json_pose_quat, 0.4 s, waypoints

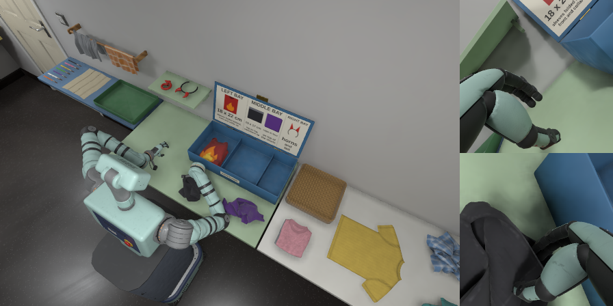R 429 -60 45, -26 -12 -96, 87 40 -29, 43, tips 13 12 104, 18 67 105, 3 67 105. L 471 220 102, 51 0 -86, -86 0 -51, 43, tips 13 -11 104, 18 -67 105, 4 -68 105. Base. Camera -82 -565 1385, 48 28 -83, 51 -86 1
{"right": {"position": [0.429, -0.060, 0.045], "rotation": [0.079, -0.531, -0.834, 0.124], "gripper": 0.043, "thumb": [0.013, 0.012, 0.104], "index": [0.018, 0.067, 0.105], "middle": [0.003, 0.067, 0.105]}, "left": {"position": [0.471, 0.220, 0.102], "rotation": [0.185, -0.682, 0.683, -0.185], "gripper": 0.043, "thumb": [0.013, -0.011, 0.104], "index": [0.018, -0.067, 0.105], "middle": [0.004, -0.068, 0.105]}, "base": [0.000, 0.000, 0.000]}

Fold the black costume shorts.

{"right": {"position": [0.429, -0.060, 0.042], "rotation": [0.080, -0.531, -0.834, 0.125], "gripper": 0.036, "thumb": [0.013, 0.017, 0.104], "index": [0.018, 0.063, 0.105], "middle": [0.003, 0.064, 0.105]}, "left": {"position": [0.471, 0.220, 0.103], "middle": [0.004, -0.067, 0.105]}}
